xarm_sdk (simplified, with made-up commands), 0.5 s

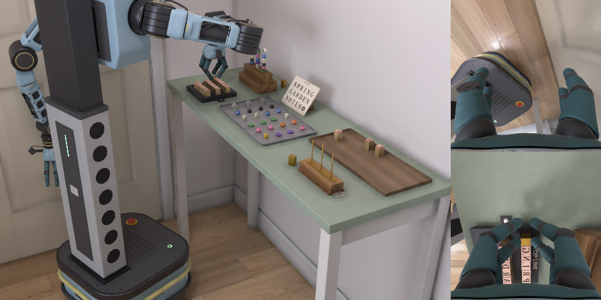R 447 -71 866, 8 18 -98, 94 -34 2, 10, tips 19 -13 131, 19 13 131, -19 15 131, -19 -15 131. L -46 348 465, 0 0 -100, 70 71 0, 112, tips 19 66 131, 19 -66 131, -19 -66 131, -19 66 131. Base. Camera -991 -1531 1626, 63 62 -47, 69 -72 -1
right.set_servo_cartesian([446.6, -71.1, 866.4, 179.0, -11.4, 70.1])
right.set_gripper_position(74)
right.move_thumb(18.6, -12.6, 131.3)
right.move_index(18.6, 13.4, 131.4)
right.move_middle(-18.6, 14.8, 131.2)
right.move_ring(-18.6, -14.7, 131.3)
left.set_servo_cartesian([-45.7, 348.0, 464.9, -179.8, -0.1, 135.6])
left.set_gripper_position(850)
left.move_thumb(18.5, 66.1, 131.0)
left.move_index(18.6, -66.1, 131.0)
left.move_middle(-18.6, -66.1, 131.0)
left.move_ring(-18.6, 66.1, 131.0)
base.move(0.0, 0.0, 0.0)

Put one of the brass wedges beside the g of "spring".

right.set_servo_cartesian([445.8, -71.0, 864.0, 179.0, -11.4, 70.1])
right.set_gripper_position(103)
right.move_thumb(18.6, -14.6, 131.3)
right.move_index(18.6, 15.7, 131.4)
right.move_middle(-18.6, 5.4, 127.3)
right.move_ring(-18.6, -5.5, 126.9)
